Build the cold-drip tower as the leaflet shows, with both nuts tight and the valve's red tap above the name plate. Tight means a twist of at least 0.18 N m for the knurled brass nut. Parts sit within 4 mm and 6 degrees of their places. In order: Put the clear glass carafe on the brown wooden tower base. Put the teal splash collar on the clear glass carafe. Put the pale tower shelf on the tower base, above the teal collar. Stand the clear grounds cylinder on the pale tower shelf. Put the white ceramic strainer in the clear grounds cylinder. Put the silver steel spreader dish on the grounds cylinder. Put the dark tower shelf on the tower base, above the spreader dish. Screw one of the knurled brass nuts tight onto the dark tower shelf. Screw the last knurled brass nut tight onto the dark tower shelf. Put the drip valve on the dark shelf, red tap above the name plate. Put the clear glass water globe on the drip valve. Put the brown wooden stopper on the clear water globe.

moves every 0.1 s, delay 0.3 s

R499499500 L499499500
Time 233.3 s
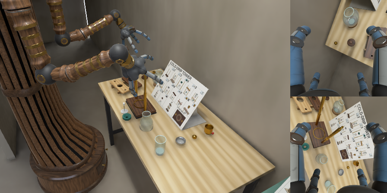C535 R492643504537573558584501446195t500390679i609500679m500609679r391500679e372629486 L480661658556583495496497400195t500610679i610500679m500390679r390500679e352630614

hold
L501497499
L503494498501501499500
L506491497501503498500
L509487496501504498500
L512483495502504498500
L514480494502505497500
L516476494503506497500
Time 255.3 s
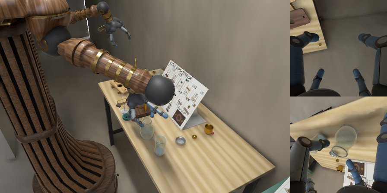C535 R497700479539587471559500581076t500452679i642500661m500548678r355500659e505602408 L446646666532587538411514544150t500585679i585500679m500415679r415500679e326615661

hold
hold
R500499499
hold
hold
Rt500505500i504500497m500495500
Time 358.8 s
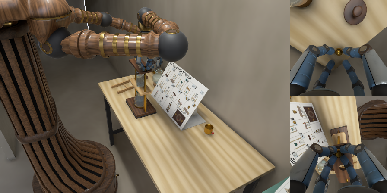C535 R495640528500600500425500566020t500481678i520499677m500520677r480500677e515568425 L517716669500600500408500461041t500530679i530500679m500470679r470500679e421608651

R499500500500546500500
R499499500500546500500
R499499499501546500500e500498499
R499500499501546500500
R499499499500545500500e500495503
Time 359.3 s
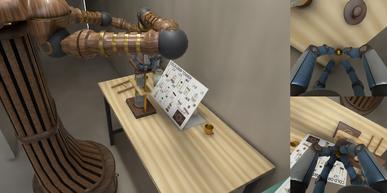C535 R495640528500600500503500600020t500480678i520499677m500520677r480500677e515566426 L517716669500600500408500461041t500530679i530500679m500470679r470500679e421608651

R499499500500545500500
R499500500500546500500
R499499499500546500500e500496502
R499499499501546500500
R500500499501546500500
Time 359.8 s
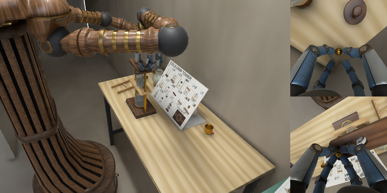C535 R495640528500600500578500562020t500481678i519499677m500520677r480500677e515563426 L517716669500600500408500461041t500530679i530500679m500470679r470500679e421607651

R500499499500546500500e500496502
R499499499500547500500
R499500499500548500500e500496501
R499500499501548500500
R499499499500547500500e500497501
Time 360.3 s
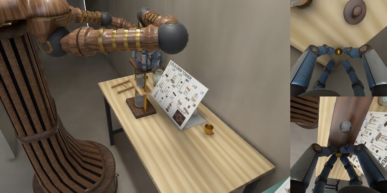C535 R495640528500600499598500478020t500481678i520499677m500520677r480500677e515561426 L517716669500600500408500461041t500530679i530500679m500470679r470500679e421607651

R499499499500533500500
R499500499500513500500
hold
Rt500506497i491501496m501494497r507499496
Rt500504498i493501497m501496498r505499498
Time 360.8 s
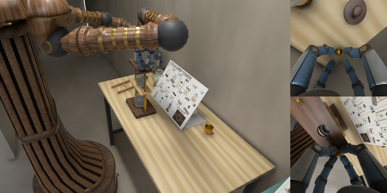C535 R495640528500600500556500417020t500481678i520499677m500520677r480500677e515558426 L517716669500600500408500461041t500530679i530500679m500470679r470500679e421607651

Rt500502499i497501499m500498499r502500499
Rt500499500i500500499m500499500r500501500
R499499499i501500500m500501500r499500500
R499498499t500498500i501500500m500501500r498500500
R499498499500485500500t500498500i502500500m500502500r498500500
R499498499500466500500t500496500i504500500m500504500r496500500e501504501
R499498499500455500500r497500500
R499499499500453500500t500497500m500502500e501505501
R499500499501453500500t500497500i502500500m500501500r498500500
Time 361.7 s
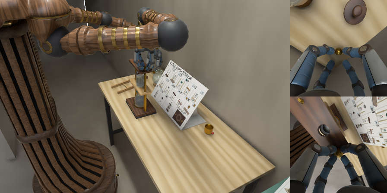C535 R495640528500600500563500423025t500478678i522499678m500523677r478500677e515559426 L517716669500600500408500461041t500530679i530500679m500470679r470500679e421607651

R500499499501453500500i502500501m500502501r498500501e500506500
R500499499500453500500t500498501i502500501r497500501
R499500499500454499500m500502501
R499500499500455500500e501505503
R499499499500455500500i501501500
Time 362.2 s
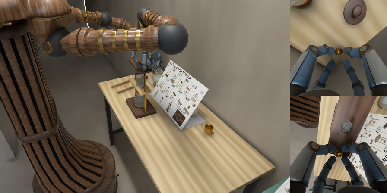C535 R495640528500600500600500500033t500473678i526499678m500526678r474500678e515561425 L517716669500600500408500461041t500530679i530500679m500470679r470500679e421607651

R499499499500454500500
R499500499500454500500e501506501
R499500499500454500500
R499500499500454499500e501505501
R499499499500455499500
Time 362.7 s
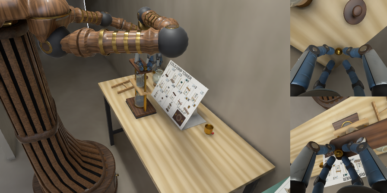C535 R495640528500600500563500577036t500472679i528500679m500527678r472500678e515564425 L517716669500600500408500461041t500530679i530500679m500470679r470500679e421607651

R499499499500455500500e500504503
R499500500500454500500
R499499499500454500500e501506501
R499499499500454500500
R499501499500455500500e501504501
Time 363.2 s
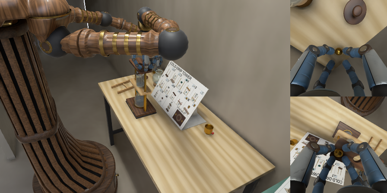C535 R495640528500600500481500598036t500472679i528500679m500527678r472500678e515566425 L517716669500600500408500461041t500530679i530500679m500470679r470500679e421607651

R499501499500455499500
R500498499500454499500e500501502
R499499499500454500500
R499499499500455500500e501505501
R499499499500455500500
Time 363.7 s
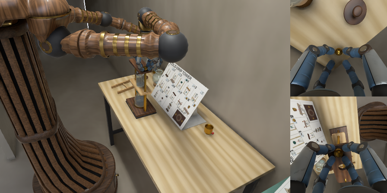C535 R495640528500600500412500548036t500472679i528500679m500527678r472500678e515569426 L517716669500600500408500461041t500530679i530500679m500470679r470500679e421607651

R499500498500454500500e500503501
R499501498500454500500
R500498500501454500500e500504501
R499498500501454500500
R499500498500455500500e501504500
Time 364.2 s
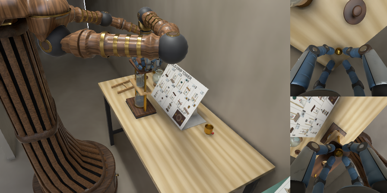C535 R495640528499600500407499462036t500472679i528500679m500527678r472500678e516570426 L517717669500600500408500461041t500530679i530500679m500470679r470500679e421607651

R499501498500455500500 Le505504495
R499500499500454500500e501503502
R499502500500463500500
R499503500501482499500
R499507498
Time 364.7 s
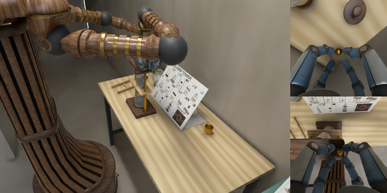C535 R495640528499600500470499405036t500472679i528500679m500527678r472500678e516572426 L517716669500600500408500461041t500530679i530500679m500470679r470500679e421607651

R499503498500500500500
Rt500499500
hold
Ri501499500
R499500499t500504500i496500500m500496500r504500500
